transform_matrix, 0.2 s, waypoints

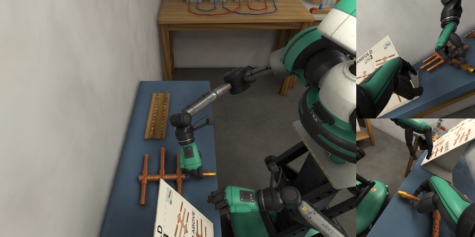R 432 -55 27, -28 3 -96, 13 99 -1, 2, tips 15 35 124, 16 61 125, 7 45 63, -10 43 56, -22 42 51. L 413 95 76, 51 -21 -83, -82 16 -55, 22, tips 15 -21 124, 15 -72 125, 6 -44 75, -10 -40 66, -21 -39 59. Base. Camera 570 479 837, -8 -72 -69, -99 15 -3
right matrix: -0.951 0.126 -0.282 0.432 0.124 0.992 0.025 -0.055 0.283 -0.011 -0.959 0.027; gripper: 0.002; thumb: 0.015 0.035 0.124; index: 0.016 0.061 0.125; middle: 0.007 0.045 0.063; ring: -0.010 0.043 0.056; little: -0.022 0.042 0.051
left matrix: -0.243 -0.823 0.513 0.413 -0.966 0.157 -0.206 0.095 0.089 -0.546 -0.833 0.076; gripper: 0.022; thumb: 0.015 -0.021 0.124; index: 0.015 -0.072 0.125; middle: 0.006 -0.044 0.075; ring: -0.010 -0.040 0.066; little: -0.021 -0.039 0.059
base: 0.000 0.000 0.000

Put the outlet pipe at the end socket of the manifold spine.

right matrix: -0.948 0.126 -0.291 0.433 0.124 0.992 0.024 -0.055 0.291 -0.013 -0.956 0.027; gripper: 0.000; thumb: 0.016 0.049 0.119; index: 0.018 0.048 0.120; middle: 0.007 0.045 0.062; ring: -0.010 0.044 0.055; little: -0.021 0.042 0.051
